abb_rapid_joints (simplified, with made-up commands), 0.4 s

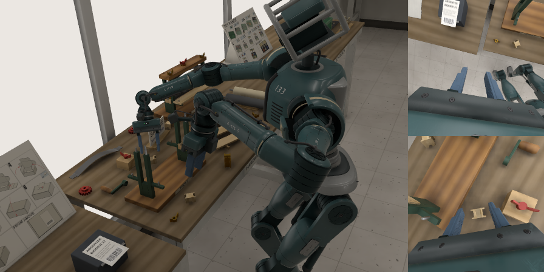R joints 79 25 -91 43 -61 76 -89, 601 -165 66, -9 50 -86, 99 17 0, 56. L joints 134 73 -109 120 102 -93 -164, 394 319 306, 25 0 -97, -48 -87 -12, 40. Torso joints 388. Base. Camera 321 1285 986, 3 -86 -51, -100 -1 -5
T_ROB_R: MoveAbsJ [78.8,24.9,-91.3,42.7,-61.5,76.0,-88.6], v10, fine, tool0;
T_ROB_R: g_MoveTo 56.2;
T_ROB_L: MoveAbsJ [133.5,73.3,-109.5,120.3,101.5,-93.3,-164.0], v10, fine, tool0;
T_ROB_L: g_MoveTo 39.9;
Set_torso [388.2];
Set_base [0.0,0.0,0.0];

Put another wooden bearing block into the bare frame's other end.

T_ROB_R: MoveAbsJ [78.2,24.7,-91.3,42.3,-61.6,75.5,-89.0], v20, fine, tool0;
Set_base [0.0,0.1,0.0];
